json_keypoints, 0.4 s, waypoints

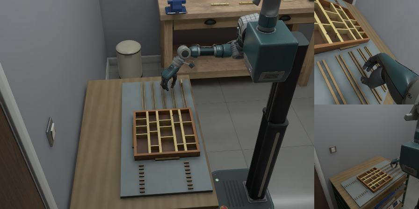R 431 -308 910, 2 3 -100, 88 48 3, 22, tips 15 28 125, 24 65 126, 6 66 125, -10 40 66, -22 39 59. Base. Camera 574 1251 2147, -3 -75 -66, -100 6 -2
{"arm": {"points": [428.8, -311.2, 1029.4, 412.9, -318.3, 908.8, 450.0, -297.9, 910.2], "thumb": [15.3, 28.1, 124.6], "index": [24.2, 65.3, 125.8], "middle": [6.1, 65.6, 125.3], "ring": [-9.6, 40.5, 65.9], "little": [-21.5, 38.8, 59.5]}, "base": [0.0, 0.0, 0.000]}

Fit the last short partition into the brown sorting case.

{"arm": {"points": [350.3, -407.5, 1018.8, 330.2, -408.3, 898.6, 372.9, -406.6, 899.0], "thumb": [15.4, 28.1, 124.6], "index": [24.2, 65.2, 125.8], "middle": [6.1, 66.3, 125.3], "ring": [-9.7, 40.6, 65.9], "little": [-21.3, 38.8, 59.5]}, "base": [0.0, -0.1, 0.000]}
